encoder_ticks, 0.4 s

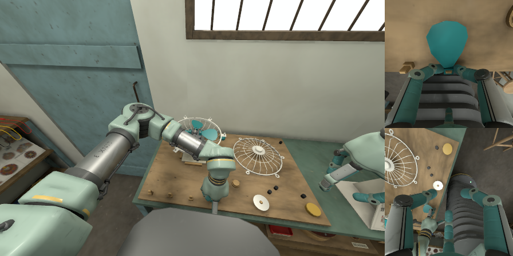R joints 136 70 -108 133 -104 122 33, 306 -324 288, 0 0 -100, -98 21 0, 54, tips 0 -35 146, 31 18 146, -31 18 147. L joints 88 5 -106 114 -119 88 23, 321 -43 45, -10 0 -99, 50 -87 -5, 82, tips 0 18 147, 17 -10 147, -95 -55 130. Torso joints 349. Base. Camera 110 9 593, 76 10 -64, 13 -99 0
3591,2849,817,3566,860,3431,2421,54,0,-35,146,31,18,146,-31,18,147,3051,2110,841,3348,697,3047,2311,82,0,18,147,17,-10,147,-95,-55,130,349,0,0,2048

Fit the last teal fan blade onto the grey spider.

3591,2849,818,3566,860,3431,2421,55,0,-35,146,31,18,146,-31,18,147,3062,2112,851,3356,707,3054,2310,66,0,11,144,7,-3,143,-95,-55,130,349,0,0,2048
